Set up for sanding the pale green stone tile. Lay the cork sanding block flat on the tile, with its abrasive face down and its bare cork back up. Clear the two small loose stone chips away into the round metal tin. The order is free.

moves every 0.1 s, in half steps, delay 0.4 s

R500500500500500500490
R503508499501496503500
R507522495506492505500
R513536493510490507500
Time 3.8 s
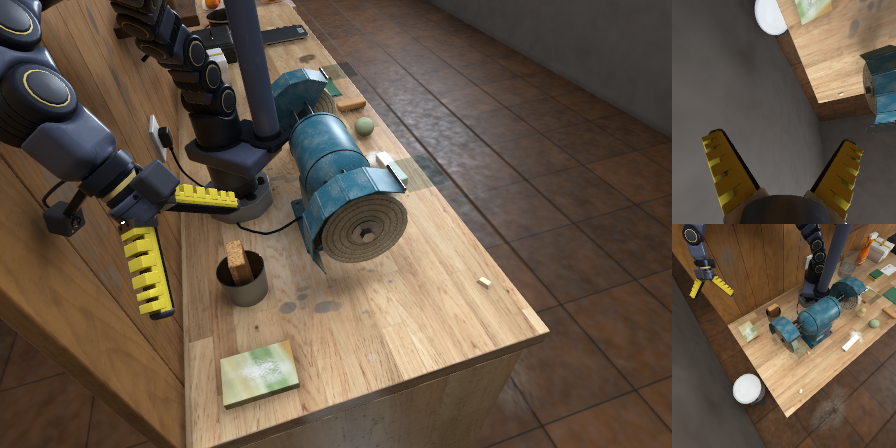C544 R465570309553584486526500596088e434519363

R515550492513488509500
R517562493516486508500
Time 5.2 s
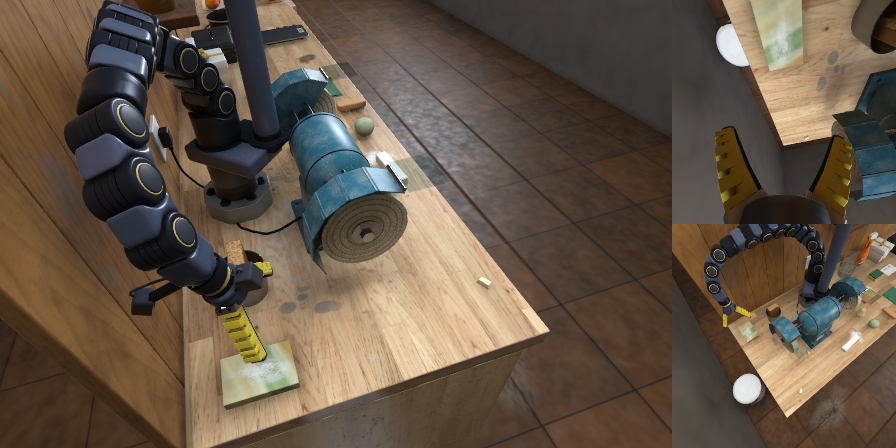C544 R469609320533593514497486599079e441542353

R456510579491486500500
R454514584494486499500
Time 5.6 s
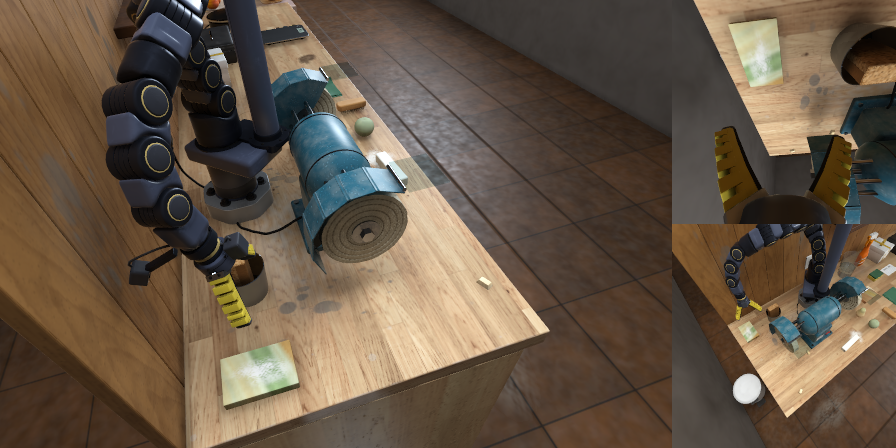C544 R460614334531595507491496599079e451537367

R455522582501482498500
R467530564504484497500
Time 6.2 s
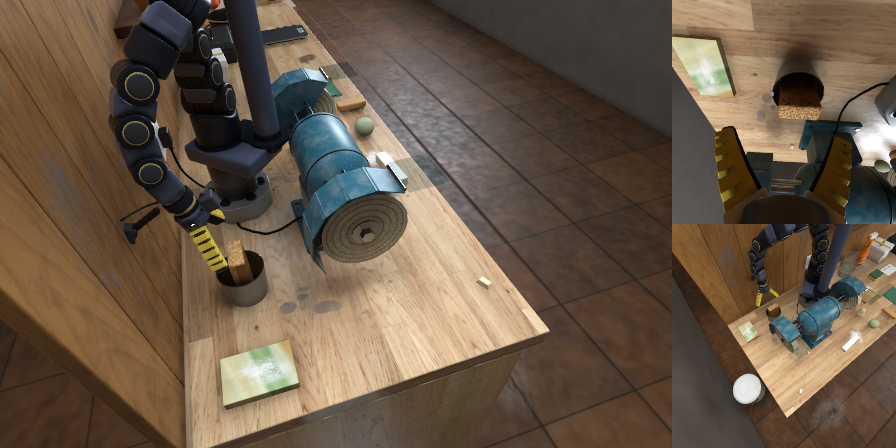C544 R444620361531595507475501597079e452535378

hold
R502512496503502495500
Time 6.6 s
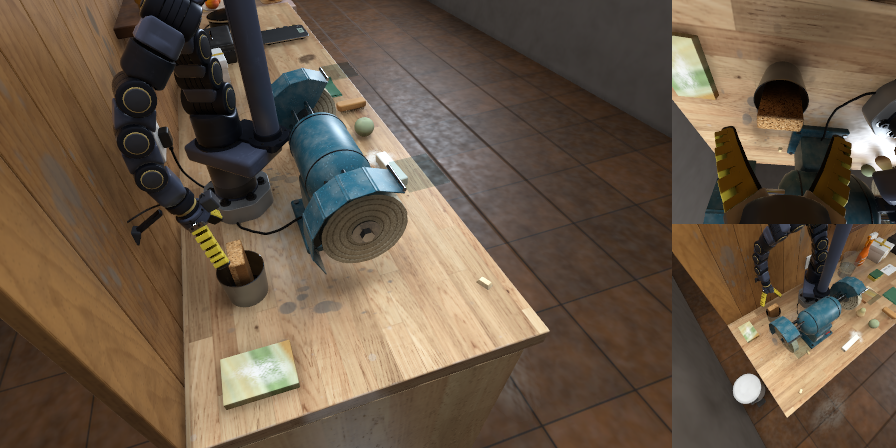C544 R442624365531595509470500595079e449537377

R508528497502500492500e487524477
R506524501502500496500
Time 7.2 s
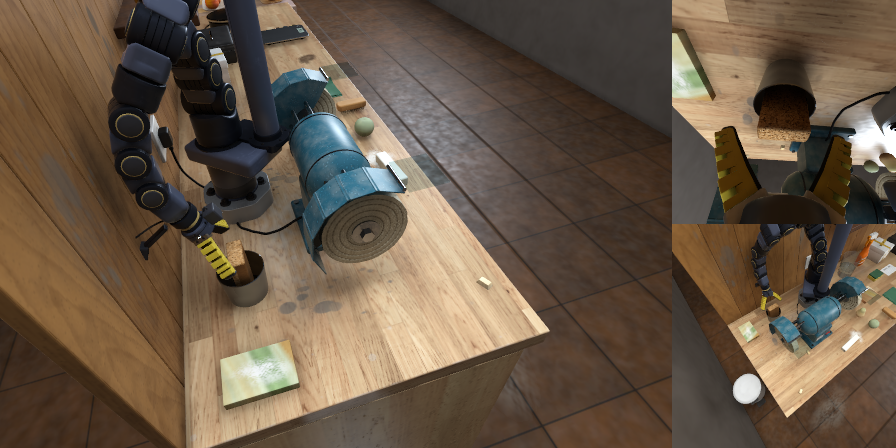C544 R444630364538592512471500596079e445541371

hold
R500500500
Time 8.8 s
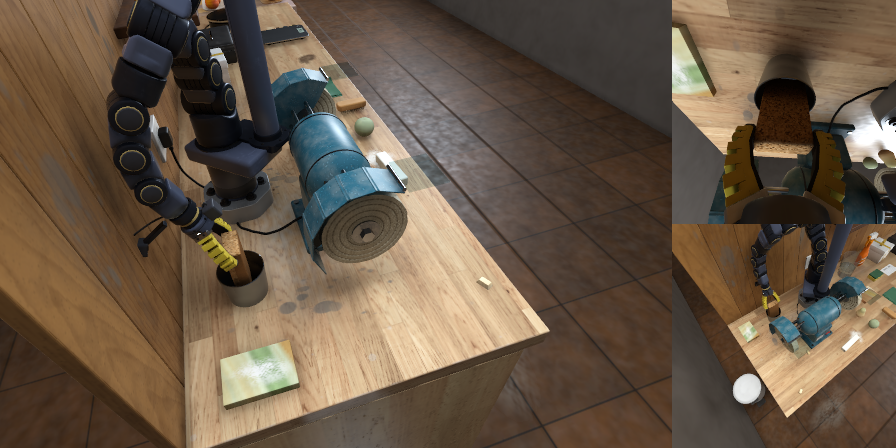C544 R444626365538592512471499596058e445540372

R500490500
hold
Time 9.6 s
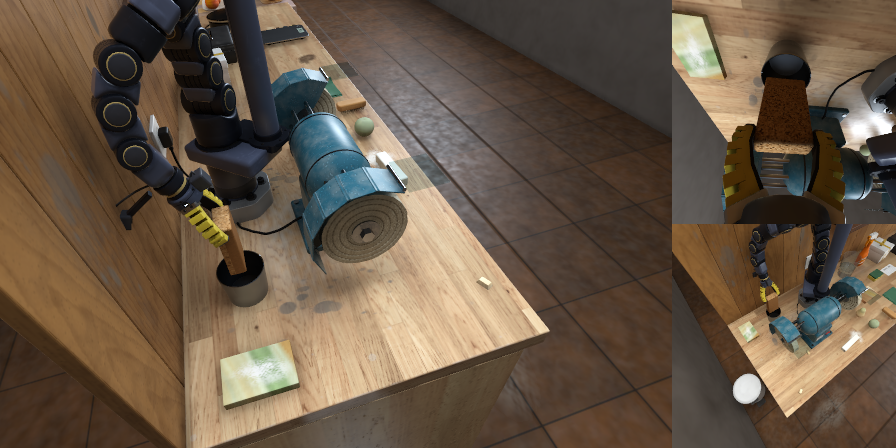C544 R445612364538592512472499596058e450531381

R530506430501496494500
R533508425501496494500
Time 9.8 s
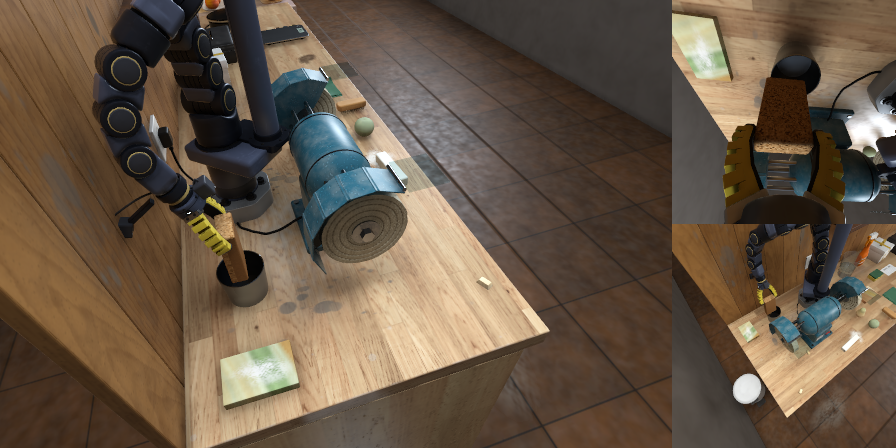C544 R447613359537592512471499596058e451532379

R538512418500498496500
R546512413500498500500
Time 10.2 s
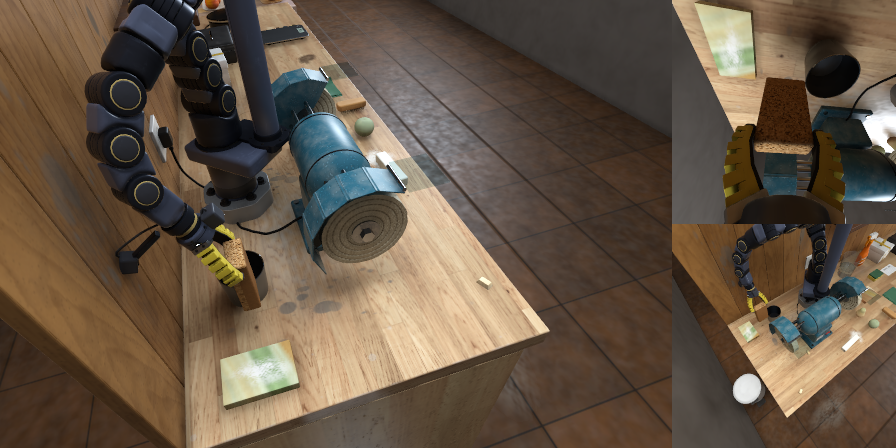C544 R454614344539591515469498595058e449535371

R535522433498502530500e511536454
R527520453495504536500e528532472
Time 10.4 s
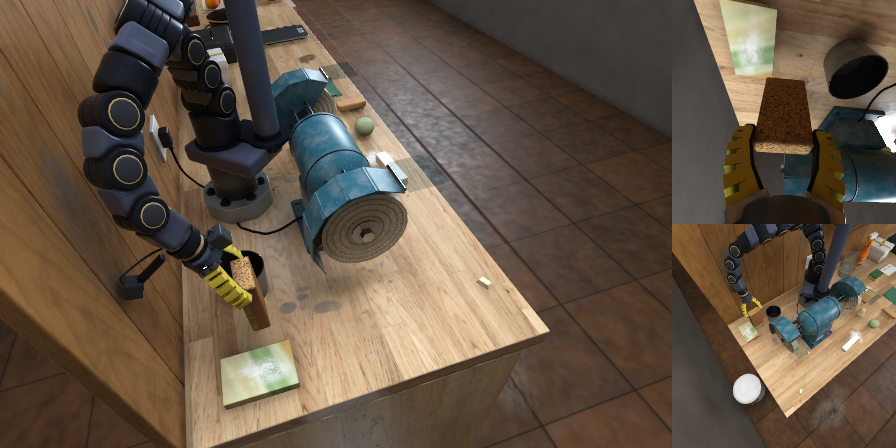C544 R457615337540591515468498595058e446538365

R518518471494506537500
R509514482493508539500
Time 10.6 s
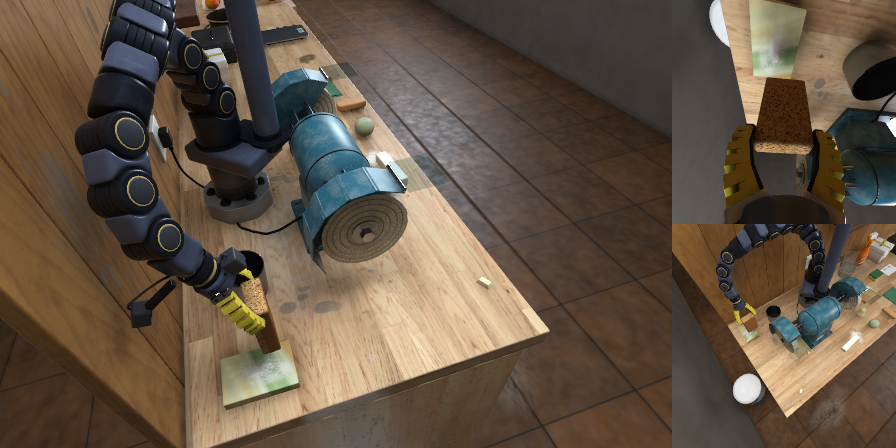C544 R463617326536592516467497594058e443541358

R504514493493508539500
R500512500494506537500
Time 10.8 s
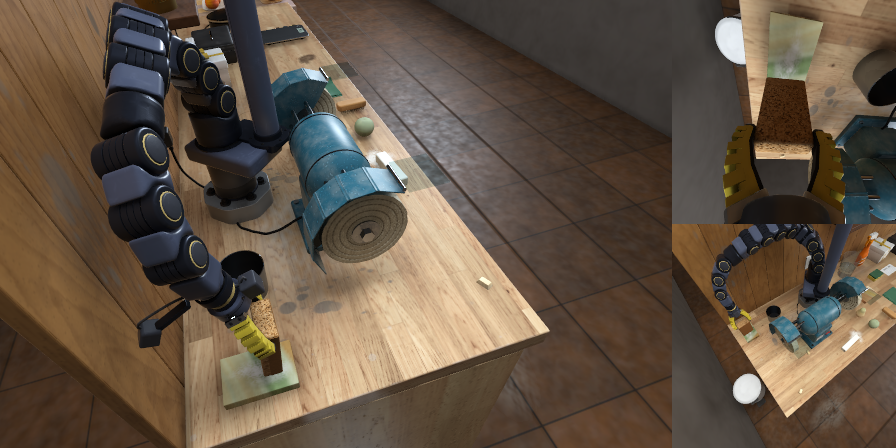C544 R466618320527595515468494595058e444545353

R497514505492506537500
R495514509491508538500
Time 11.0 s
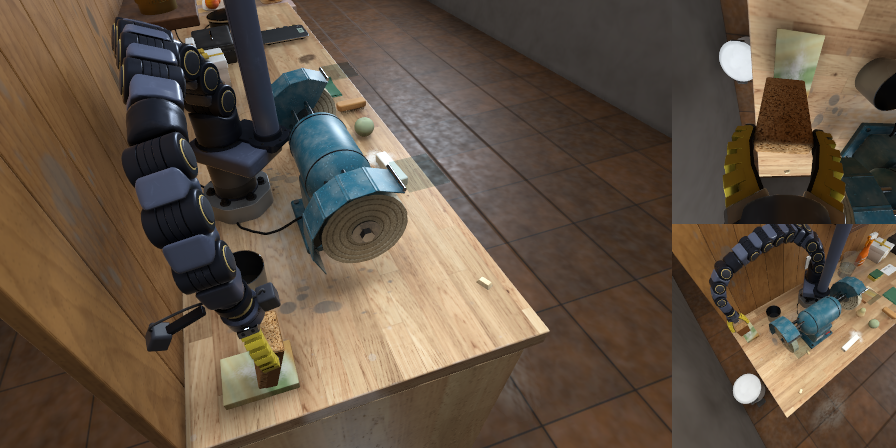C544 R468621316510599511473492596058e448548351

R494514511491508538500
R494516511490508536500
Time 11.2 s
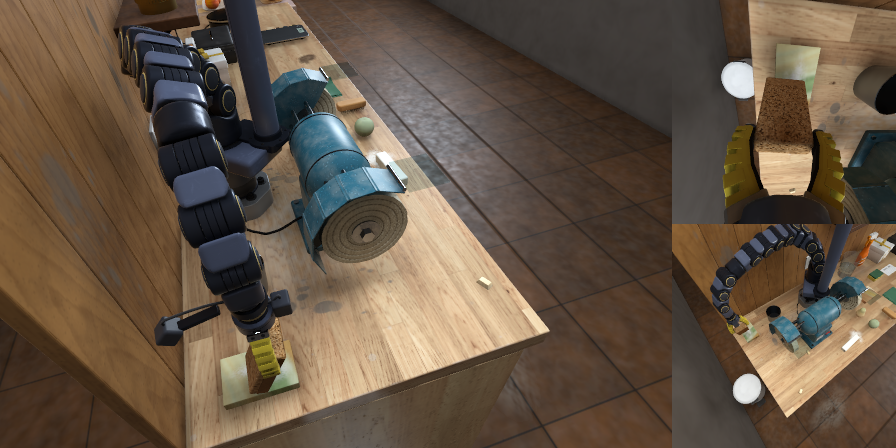C544 R468622316496600508477491597058e452550351

R493516514489508535500
R491520513488506536500
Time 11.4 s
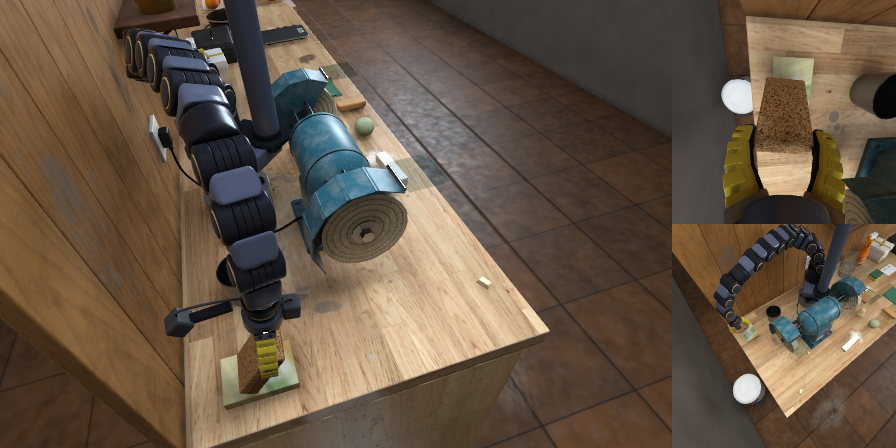C544 R468624317483598506481491598058e457552352

R491524513489506535500
R493530512491504529500
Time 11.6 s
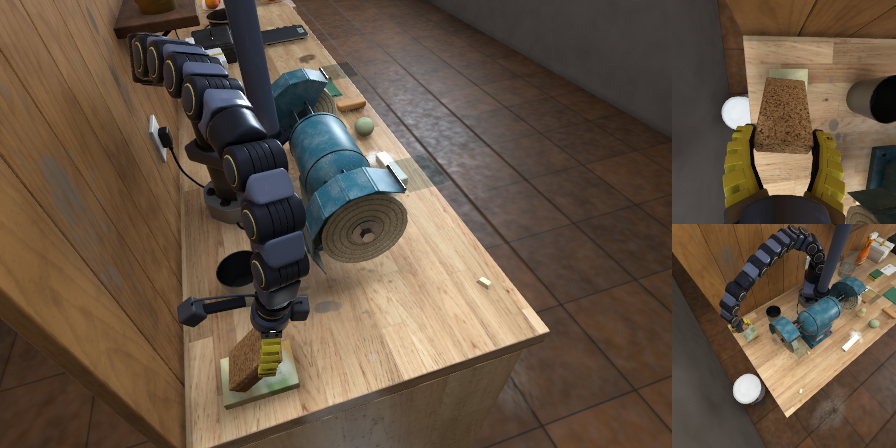C544 R468625317472596504484492598058e462554353

R495532509492504523500
R497520505495502513500
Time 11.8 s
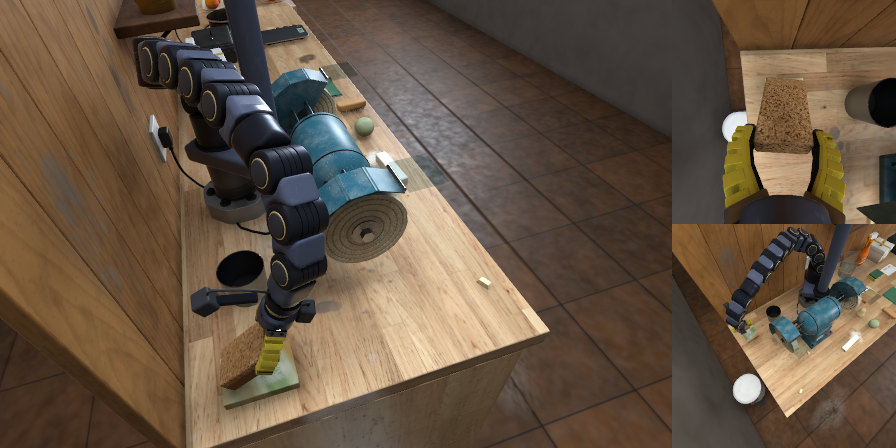C544 R466628319457590500489495599058e466557355

R499508502
hold
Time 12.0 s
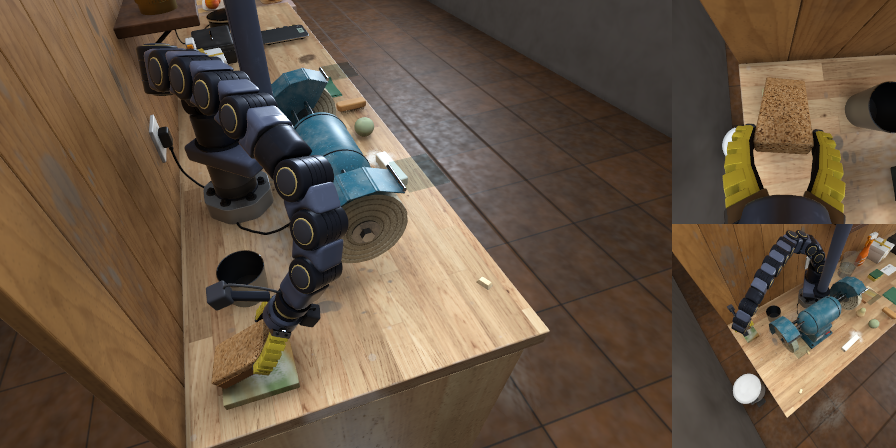C544 R465631321446584497492498600058e470561356

R500500500500500500500
hold
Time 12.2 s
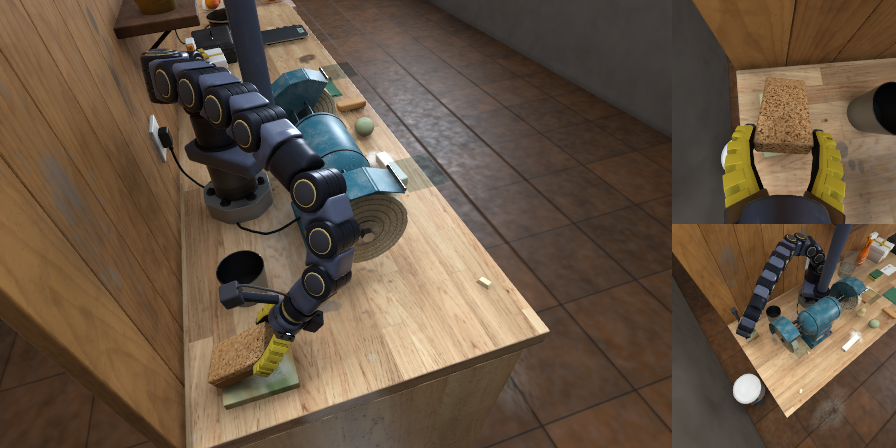C544 R465634322439580496493500600058e473566356

R500512500
R502526501500502500500
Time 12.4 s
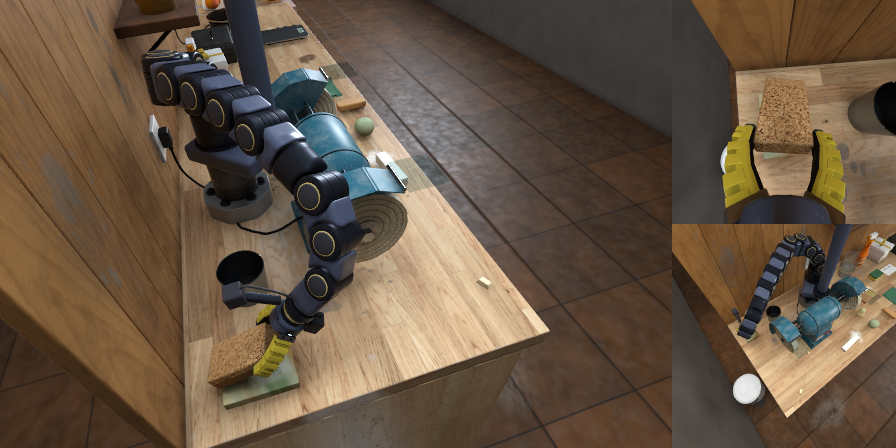C544 R465634322439579496493500600058e473567356

R510534503499502502500
R519540503
R523544503501500503500
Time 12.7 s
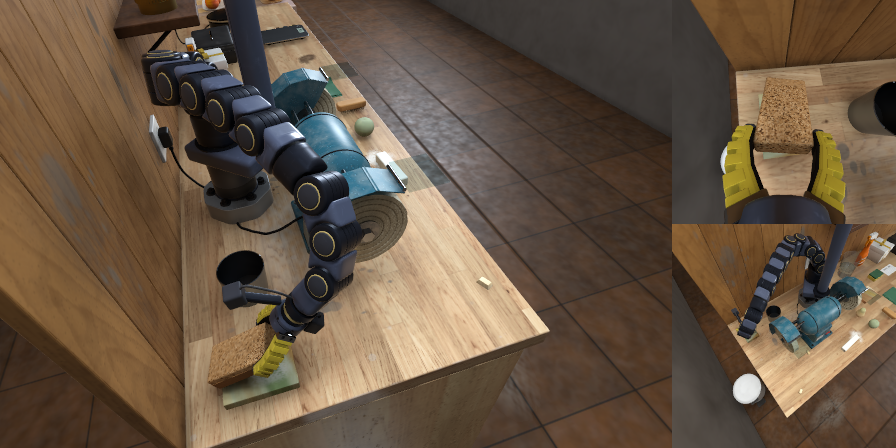C544 R465634322439579496493500600058e473567356

R524542501501500503500
R520536501499500502500
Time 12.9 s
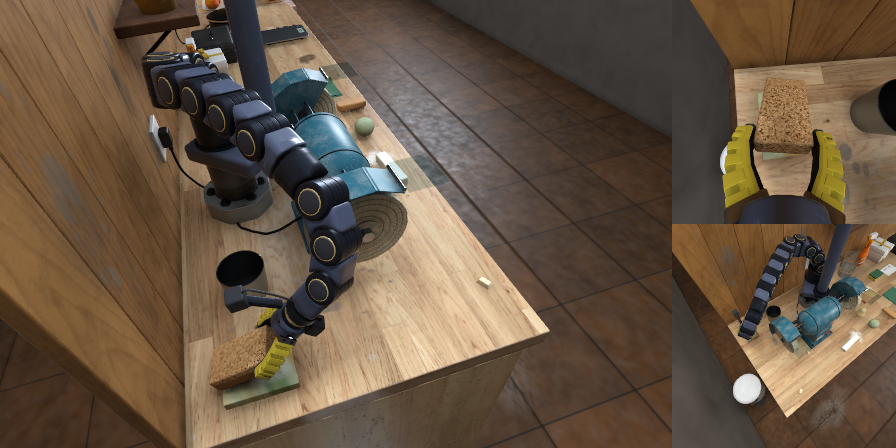C544 R465637322439579496494500600058e473569355

R513528500
R508522502500498500500
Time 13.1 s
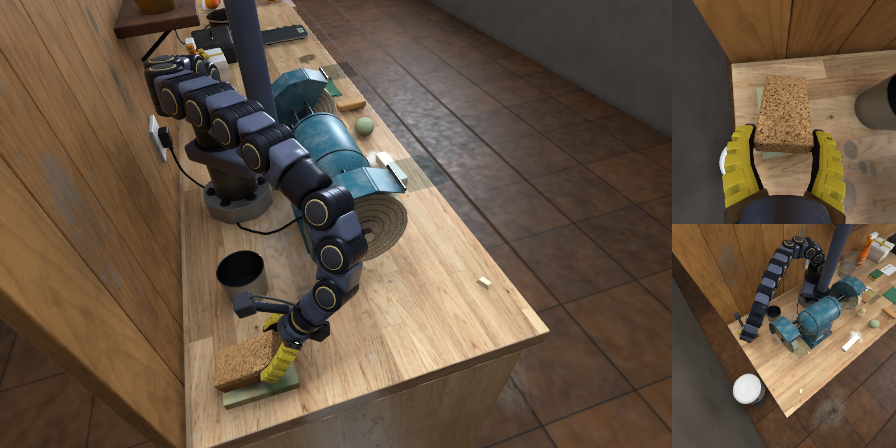C544 R466640322438578496494500600058e475574354

R506514501
R503508499
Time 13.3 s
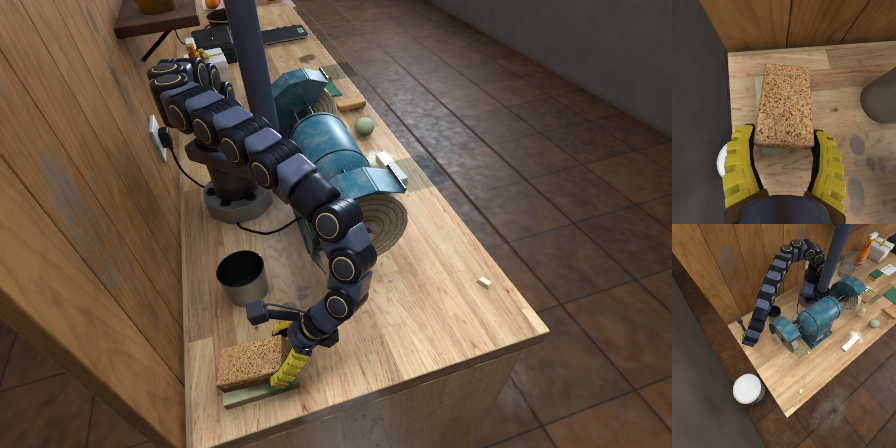C544 R470646322437577497495500600058e476579354

R501504498500500500518
R500500500
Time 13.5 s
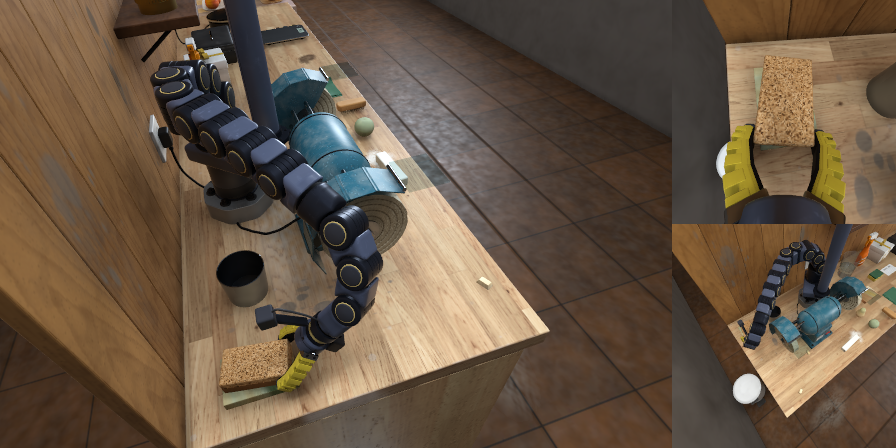C544 R471649322436577496495500600058e478583353

hold
hold
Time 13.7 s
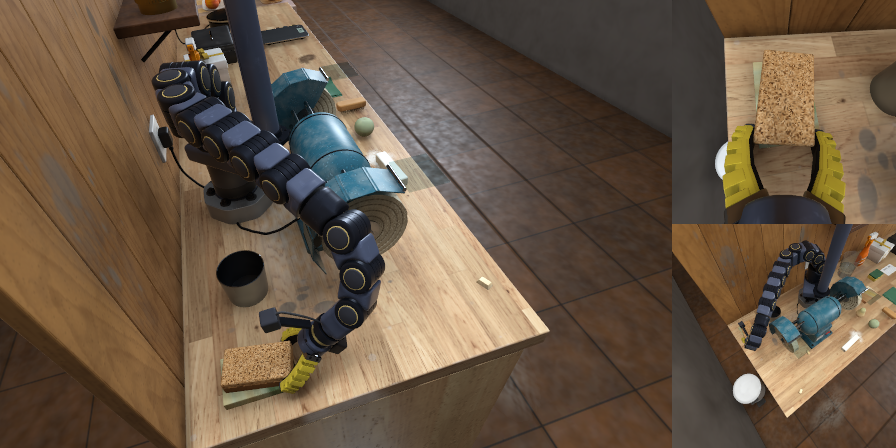C544 R472651322436577496494500600058e478584354

hold
hold
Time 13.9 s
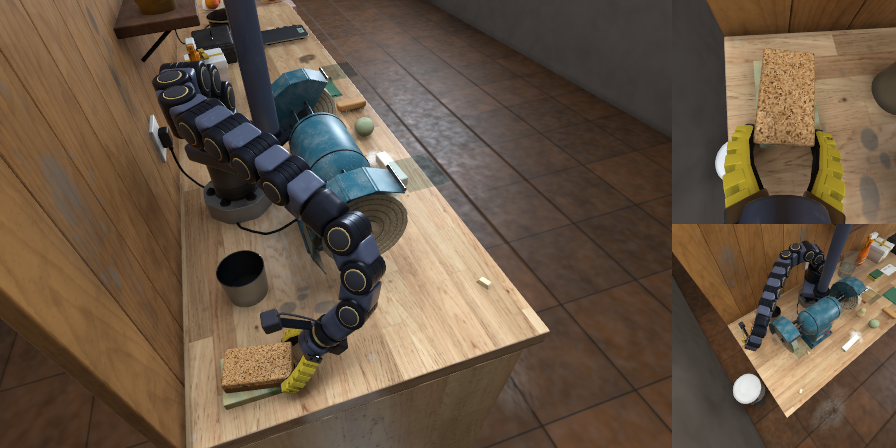C544 R472651322436577496494500600061e478585353

R506482501e509482500
R513462500e519462503
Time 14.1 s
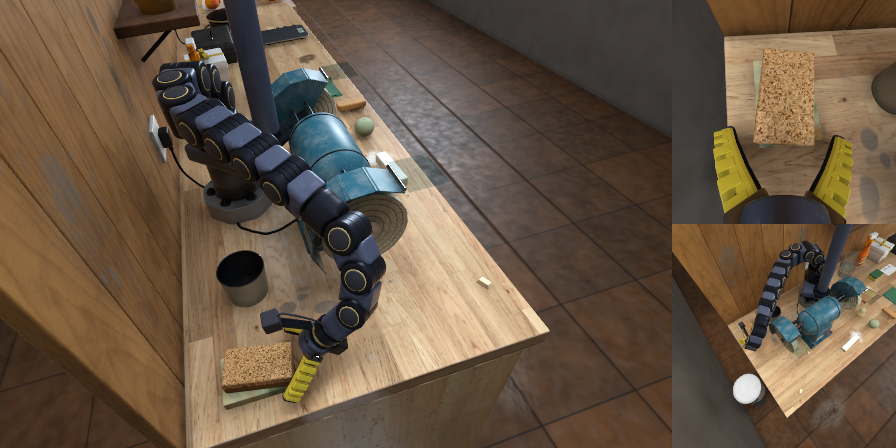C544 R472651322436577496494500600080e478585354

R521442500501498498500e523446508
R529432501504494497500e527436514
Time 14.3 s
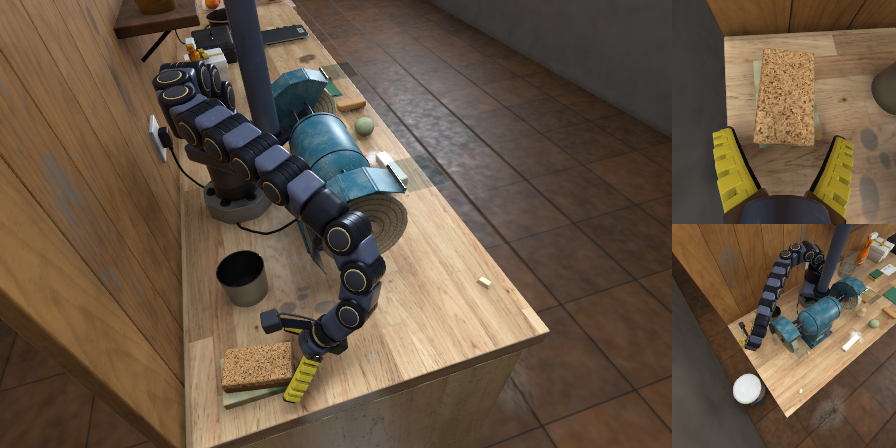C544 R472651322436577496494500600081e478585353

R543438504507484490500e525440517
R557454507511476483466e518454521
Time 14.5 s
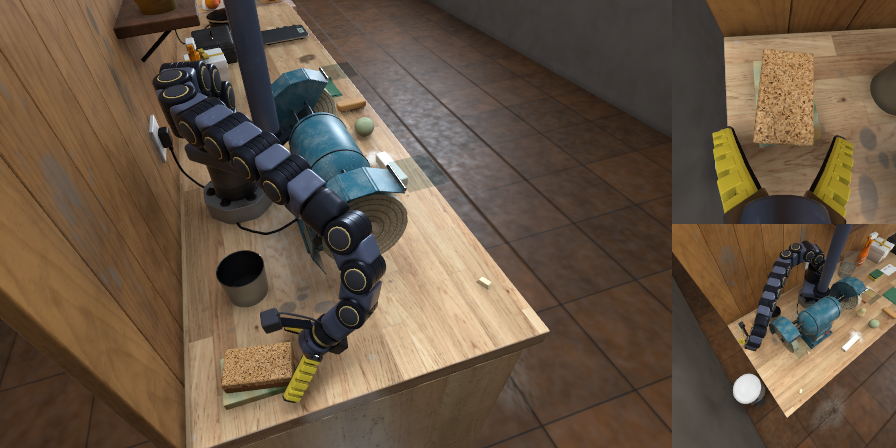C544 R472650322436577496494500600081e479583354

R571468510512472481500
R581480513512470481500
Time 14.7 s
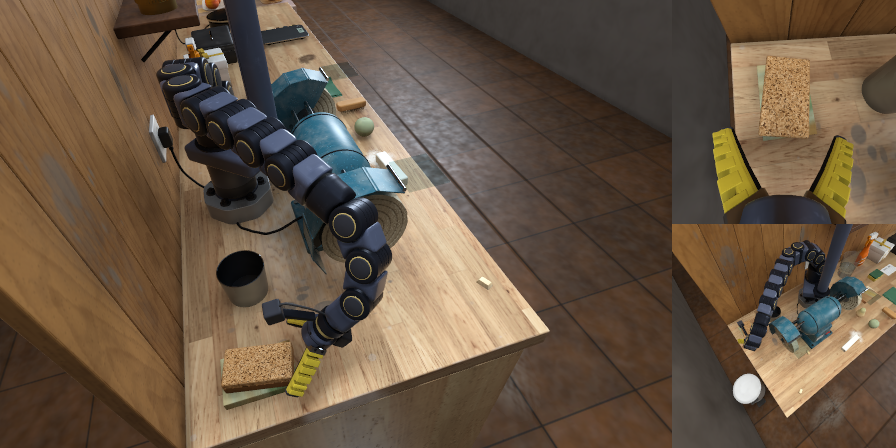C544 R474644322437577496493500600081e481577355

R587490514510470481500
R593496517510470481500
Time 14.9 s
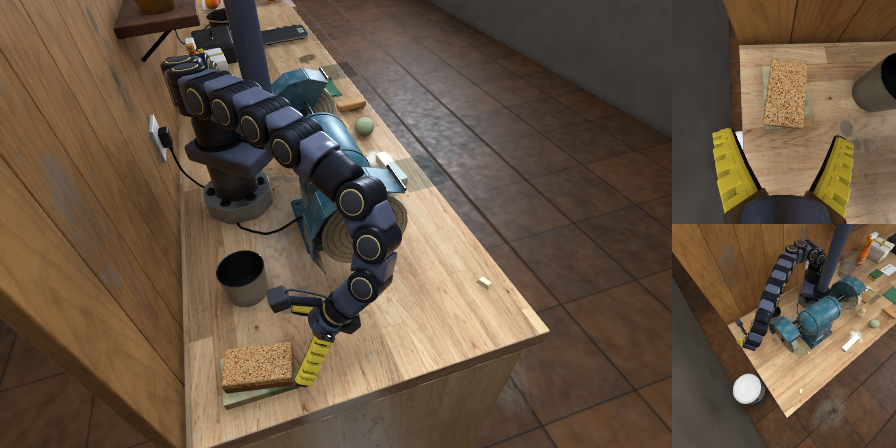C544 R479637323440580494488498599081e484570356

R596498519508468481500e534508518
R598498520507466483500e543506521
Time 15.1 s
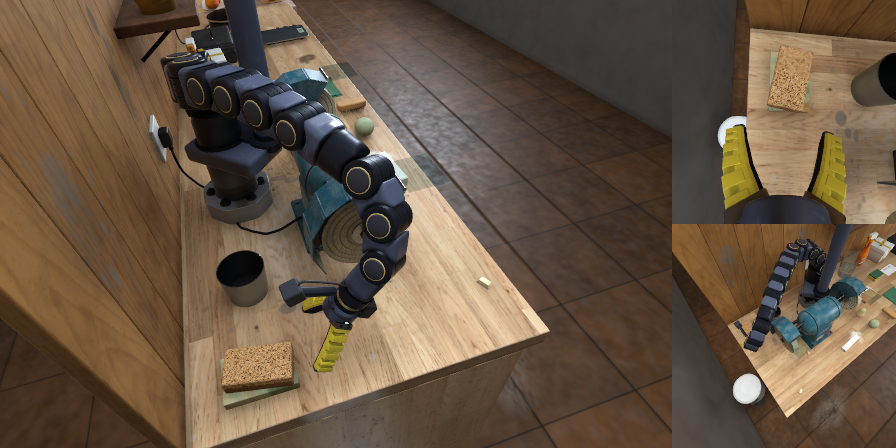C544 R487633324446584492477495597057e486567359

R599500523506466485500e545514521
R595504525504466488500e550516526
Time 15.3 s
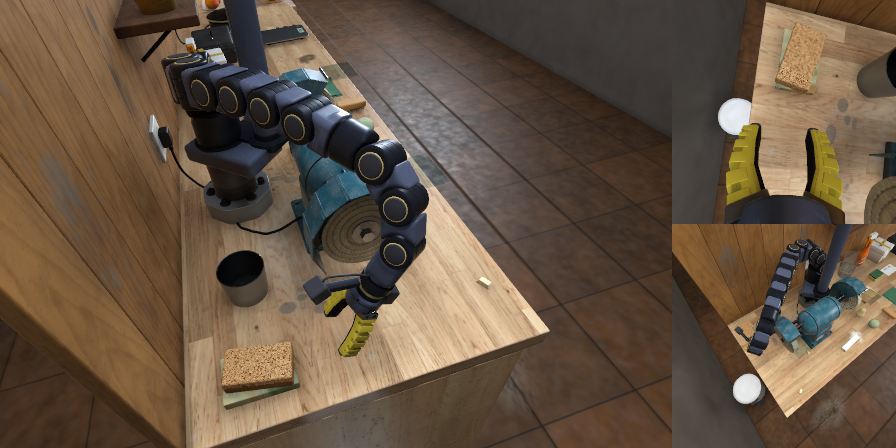C544 R496632326453588489465493594048e488567361

R592506528504464493500e554520531
R588504530503462495500e556518536
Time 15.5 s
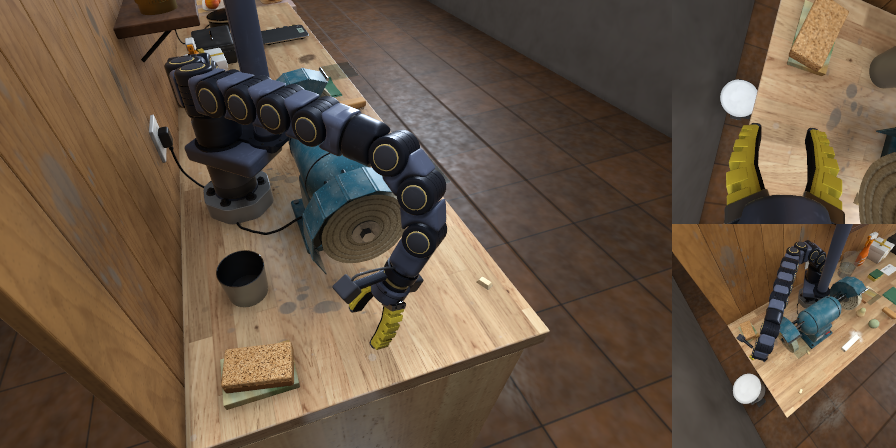C544 R507631328461591487454493588048e492568362

R580508533501462498500e552520539
R574510536498462499500e550520542
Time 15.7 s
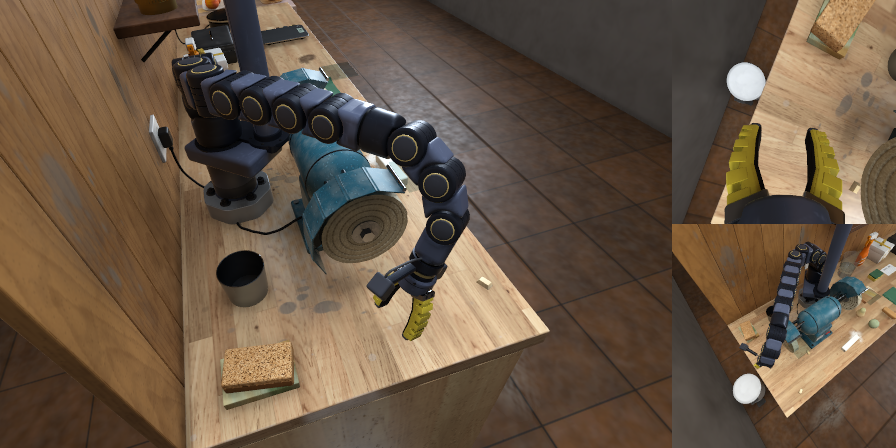C544 R515631329467593485445493583048e497569365

R566508537497464501500e543520543
R560508541496464503500
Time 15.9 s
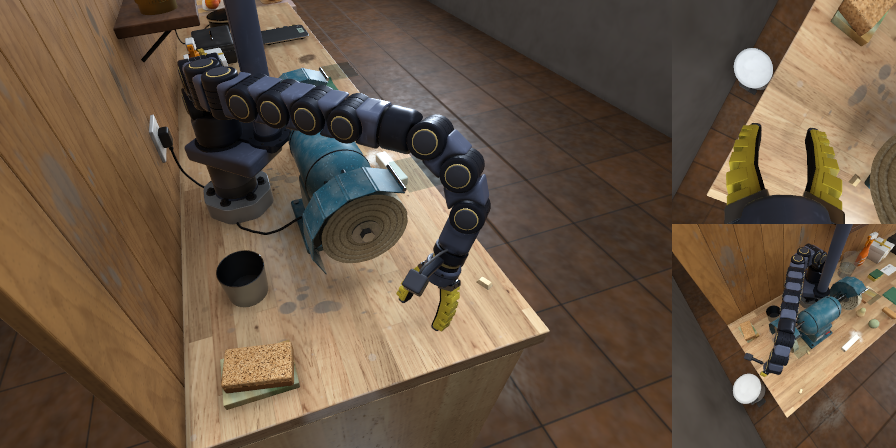C544 R528632333473595482432494573048e503571368

R550512542496462503500
R543514543495462502500
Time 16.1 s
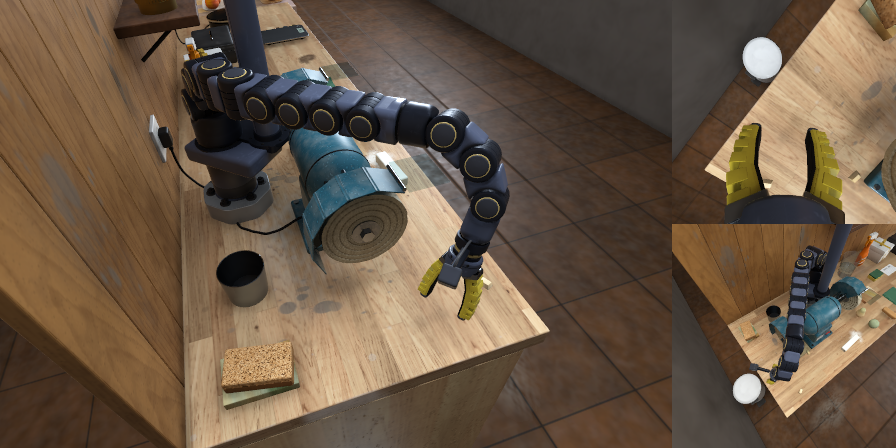C544 R536632337477595479422495562048e509574372

R533512545493464501500
R529514547492464498500
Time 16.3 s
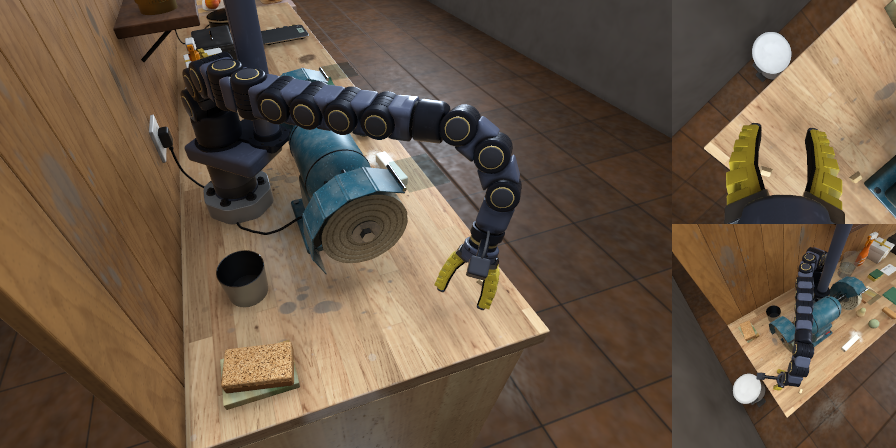C544 R544633341480595475414495551048e513576377

R521514545492464498500
R518516548490464497500
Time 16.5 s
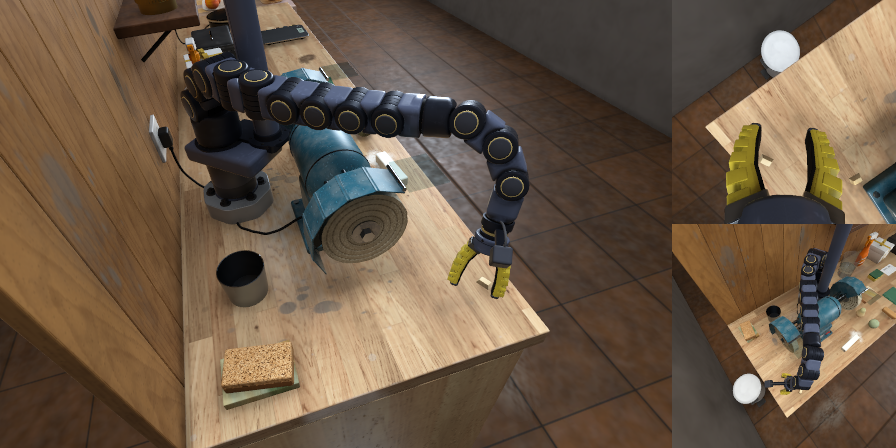C544 R550634346483594471408495538048e516578382

R513518548488464498500
R509520543488466498500
